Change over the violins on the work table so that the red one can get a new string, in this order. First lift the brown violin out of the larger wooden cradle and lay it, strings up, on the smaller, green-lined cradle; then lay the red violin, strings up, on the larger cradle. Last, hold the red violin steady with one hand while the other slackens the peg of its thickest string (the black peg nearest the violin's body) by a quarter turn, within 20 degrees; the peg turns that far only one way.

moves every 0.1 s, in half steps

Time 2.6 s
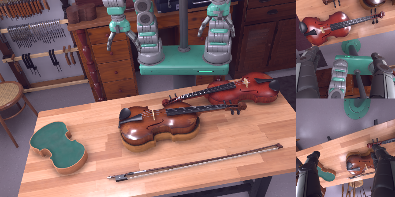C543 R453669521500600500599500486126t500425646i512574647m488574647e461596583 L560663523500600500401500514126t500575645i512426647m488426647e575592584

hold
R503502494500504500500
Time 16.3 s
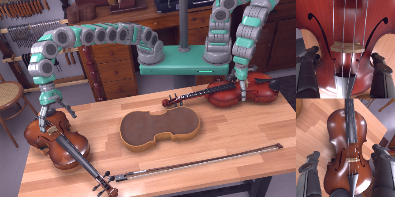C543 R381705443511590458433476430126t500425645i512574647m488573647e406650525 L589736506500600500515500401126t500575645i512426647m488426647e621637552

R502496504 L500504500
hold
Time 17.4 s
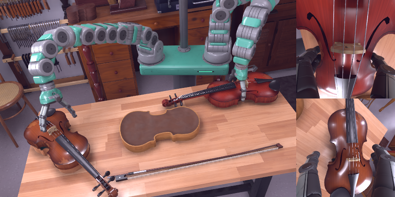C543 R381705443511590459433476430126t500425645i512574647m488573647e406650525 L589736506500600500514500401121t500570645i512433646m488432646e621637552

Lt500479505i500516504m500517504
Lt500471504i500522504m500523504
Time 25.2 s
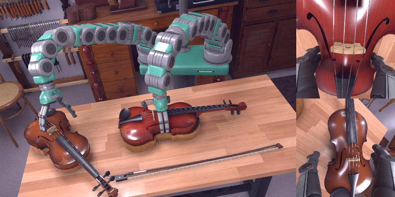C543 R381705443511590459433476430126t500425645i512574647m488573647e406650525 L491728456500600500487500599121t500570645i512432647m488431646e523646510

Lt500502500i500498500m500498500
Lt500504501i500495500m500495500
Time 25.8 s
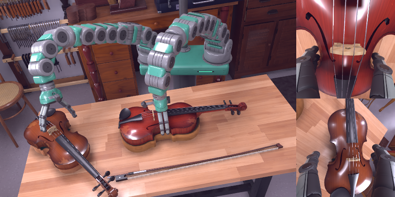C543 R381705443511590459433476430126t500425645i512574647m488573647e406650525 L491728456500600500487500599126t500576645i512426646m488425646e523646510

L500486500
L500472500
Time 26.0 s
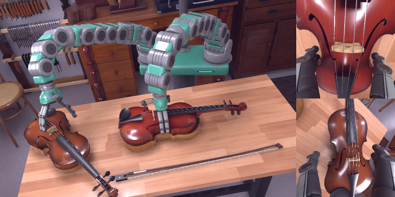C543 R381705443511590459433476430126t500425645i512574647m488573647e406650525 L491726456500600500487500599126t500576645i512426646m488425646e523646510

L500454500
L500440500
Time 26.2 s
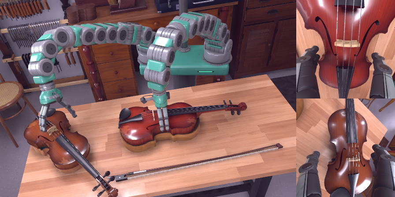C543 R381705443511590459433476430126t500425645i512574647m488573647e406650525 L491720456500600500487500599126t500576645i512426646m488425646e523644510

L500432500
L502440500
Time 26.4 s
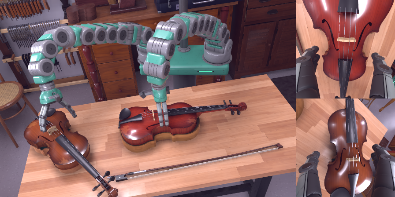C543 R381705443511590459433476430126t500425645i512574647m488573647e406650525 L491713456500600500487500599126t500576645i512426646m488425646e523642511

L500456498e490498501
L500478500
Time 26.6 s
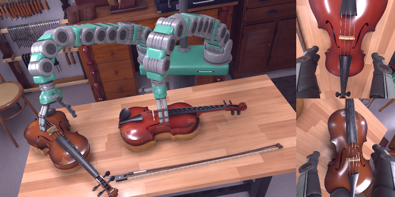C543 R381705443511590459433476430126t500425645i512574647m488573647e406649525 L491709456500600500487500599126t500576645i512426646m488425646e522642511

L498492500
hold
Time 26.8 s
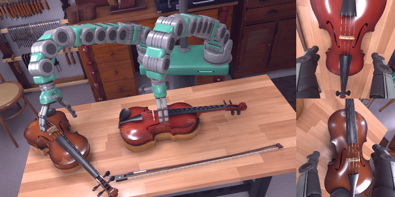C543 R381705443511590459433476430126t500425645i512574647m488573647e406650525 L491708456500600500487500599126t500576645i512426646m488425646e522642511

hold
hold
hold
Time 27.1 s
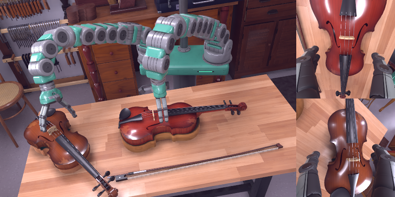C543 R381705443511590459433476430126t500425645i512574647m488573647e406650525 L491708456500600500487500599126t500576645i512426646m488425646e522642511

L508498503498504498500t500497500i500503500m500504500
L517496506498510496500t500491500i500509500m500509500
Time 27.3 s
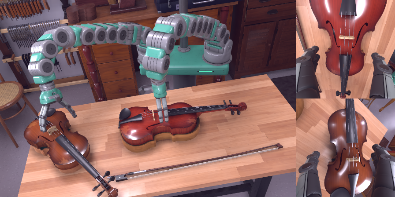C543 R381705443511590459433476430126t500425645i512574647m488573647e406650525 L492708457501600499488501599126t500575646i512427647m488426646e522641512

R502500500 L527488511493518493500t500488500i500512500m500513500
R510498501500498500500 L540484516491524489500t500489500i500511500m500512500
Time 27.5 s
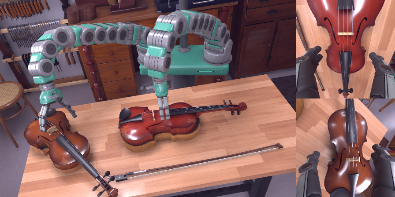C543 R381705443511590459433476430126t500425645i512574647m488573647e406649525 L495707457503600497495503600116t500568646i512434647m488434647e524638514

R532496503502492500500 L553484523488532485500t500491500i500511500m500512500
R557496506502488500500 L561484524488538483500t500493500i500511500m500512500
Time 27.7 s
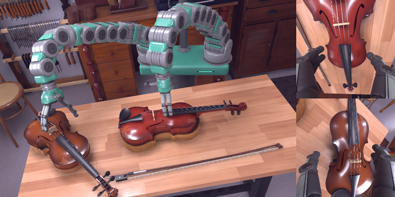C543 R384705443512591460435477428126t500425645i512574647m488573647e408648526 L501706460508599492507508599104t500561646i512440647m488441647e527632520

R583492509502482500500 L565482525488538483500t500495500i500511500m500512500
R604488513504476500500 L565484525486538483500t500495500i500511500m500512500
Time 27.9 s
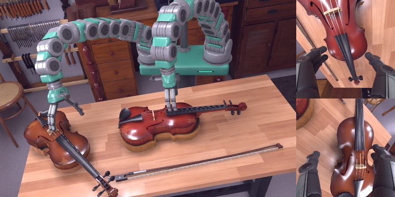C543 R393704444515591461439477424126t500425645i512574647m488573647e413643527 L508704462513598486522511597093t500558646i512447647m488449647e530626526

R618492514506472499500 L565488523486540481500t500493500i500511500m500512500
R624490515506470499500 L565490525486540481500t500492500i500511500m500512500
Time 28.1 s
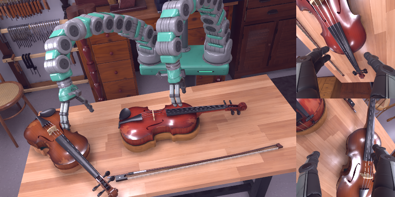C543 R406704446519592464448479417126t500425645i512574647m488573647e420638528 L515703465516596478537514592083t500555646i512453647m488455647e534621534

R624492515506470499500 L565494525488538483500t500491500i500512500m500512500
R624494513504470498500 L565500525488538483500t500491500i500512500m500512500
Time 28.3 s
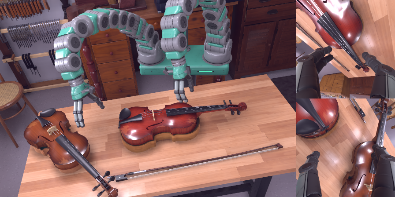C543 R420703448523592469458480412126t500425645i512574647m488573647e428634528 L523702467519594471551516584071t500549646i512460647m488462647e538618541

R622494513504470498500 L565502525486538481500t500491500i500512500m500512500
R624498513506470499500 L565506525486538481500t500491500i500512500m500512500
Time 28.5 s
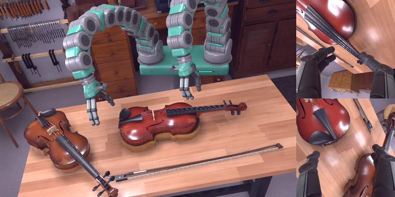C543 R434702449526592472468482407126t500425645i512574647m488573647e435631528 L530702470520591463564516575059t500544646i512467647m488469647e542615548

R626498513506472499500 L565510525488540483500t500491500i500512500m500512500
R624498513506472497500 L567512525488540483500t500488500i500513500m500512500
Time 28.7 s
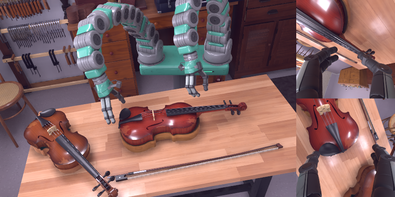C543 R448702451529593477478484404126t500425645i512574647m488573647e443629527 L537703473520587455576515563047t500539646i512474647m488476647e547614555

R624502515506470497500 L567518525488538483500t500488500i500512500m500507500
R624506515506470499500 L565520525486538483500t500487500i500506500m500505500
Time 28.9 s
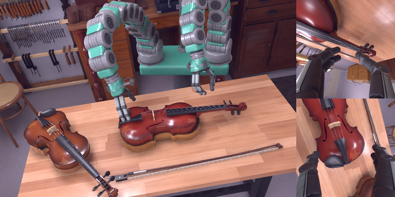C543 R462702453532593483489485402126t500425645i512574647m488573647e451629526 L545705475518584448586512550033t500532646i512481647m488482647e551614562

R620508514506472499500 L565524523488538483500t500487500i500505500m500504500
R612512512506474497500 L565520523488538483500t500487500
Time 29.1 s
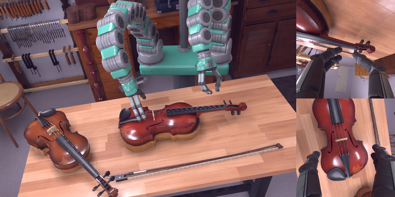C543 R475703454533594488500488401126t500425645i512574647m488573647e459629525 L552707478516579441593509537023t500524646i512484647m488484647e555614567

R594518510504478498500 L559522522488534485500t500494498i500507498m500506498
R569522507502484500500 L550520521491528487500t500497500i500501500m500501500
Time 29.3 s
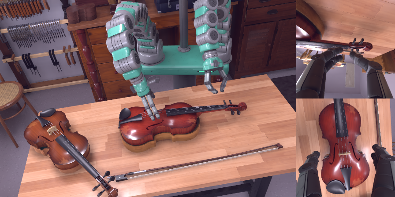C543 R486705456534594493508489401126t500425645i512574647m488573647e465630523 L558710480512576436597504523014t500518646i512486647m488486647e558616572

R539522504502492500500 L536516514495520490500t500498500
R516518502500496498500 L521508508497512494500
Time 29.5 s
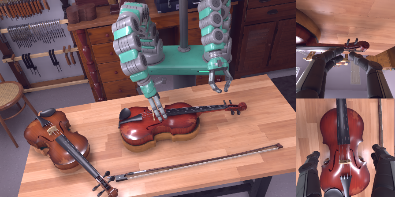C543 R491707456534594495512490401126t500425645i512574647m488573647e468631522 L563712482510574433599501515013t500517646i512487647m488487646e559617575

R504510502 L508504503t500498500i500499500
L504502502500502500500
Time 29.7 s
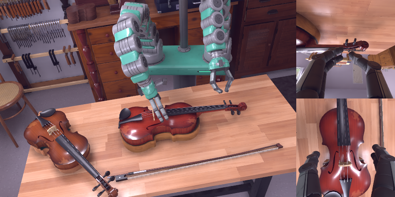C543 R491709456535593494513489401126t500425645i512574647m488573647e468631522 L564712482509573432599500513013t500516646i512486647m488486647e559618575

hold
hold
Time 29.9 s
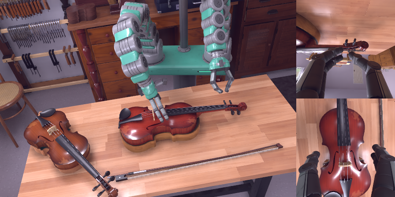C543 R492709456535593494513489401126t500425645i512574647m488573647e468631522 L564712482508573432599500512012t500516646i512486647m488486647e560618575

R500508500 L500502498
R500520500 L500508498
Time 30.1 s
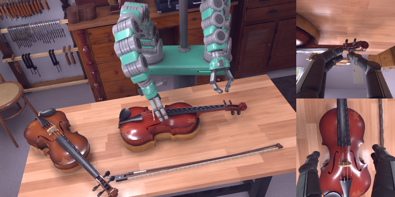C543 R491709456535593494513489401126t500425645i512574647m488573647e468631522 L564712482508573432599500512012t500516646i512486647m488486647e560618575

R500536500 L500514496
R500546498 L499518494
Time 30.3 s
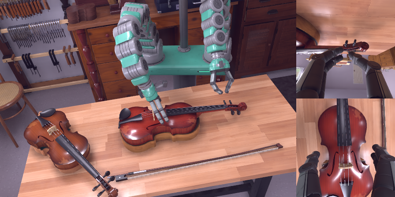C543 R492713457535593495513490401126t500425645i512574647m488573647e468633522 L564714482508573432599500512012t500516646i512486647m488486647e559619574

R500552498 L501522494
R500552500 L502522496
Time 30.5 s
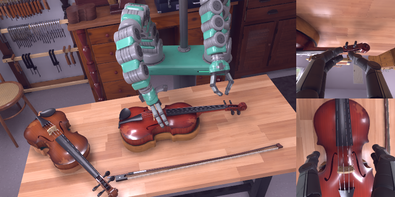C543 R492719456535593494513489401126t500425645i512574647m488573647e468635520 L564716481508573432599500512012t500516646i512486647m488486647e557620573

R500546502 L502516496
R500538498 L500510496
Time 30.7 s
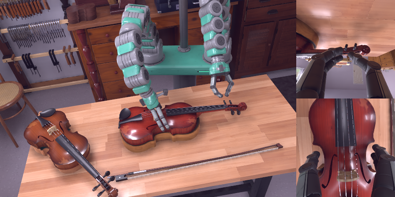C543 R492724456536593495513490401126t500425645i512574647m488573647e469637519 L564718480509573432599500513012t500516646i512486647m488486647e555621571

R500526498
R500516500
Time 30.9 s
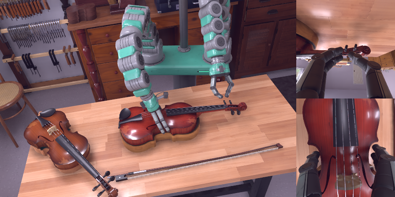C543 R492728456535593494513489401126t500425645i512574647m488573647e469639519 L564719480509573432599500512012t500516646i512486647m488486647e555622571

hold
hold
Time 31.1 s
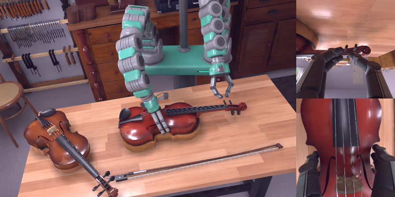C543 R492728456535593494513489401126t500425645i512574647m488573647e469639519 L564719480508573432599500512012t500516646i512486647m488486647e555622571

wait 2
Rt500505500i500495500m500495500
hold
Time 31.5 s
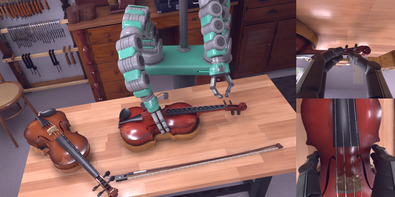C543 R492728456535593494513489401126t500427646i512571647m488571647e469639519 L564719480508573432599500512012t500516646i512486647m488486647e555622571

Rt500505500m500495500
Rt500504500i500501500m500501500
Rt500504500
Rt500504502i500495502m500495502
